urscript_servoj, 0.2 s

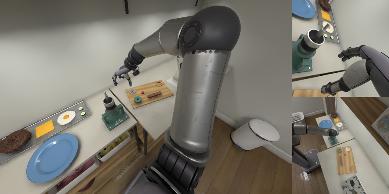R joints 168 23 -21 100 24 -45 -77, 478 -297 237, -1 2 -100, 83 56 1, 71, tips 12 -2 105, 20 80 105, 5 81 105, -8 34 56. Torso joints 693. Base. Head -49 47. Camera 103 -62 585, 45 -51 -73, -75 -66 0
servoj([2.9278, 0.3993, -0.3600, 1.7371, 0.4226, -0.7932, -1.3519])
rq_move(32)
set_thumb([0.012, -0.002, 0.105])
set_index([0.020, 0.080, 0.105])
set_middle([0.005, 0.081, 0.105])
set_ring([-0.008, 0.034, 0.056])
set_torso([0.693])
set_base([0.000, 0.000, 0.0000])
set_head([-0.8513, 0.8207])

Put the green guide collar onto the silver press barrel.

servoj([2.9224, 0.4047, -0.4283, 1.7846, 0.4542, -0.6590, -1.3041])
rq_move(31)
set_thumb([0.013, -0.003, 0.104])
set_index([0.020, 0.081, 0.105])
set_base([0.000, 0.000, 0.0003])
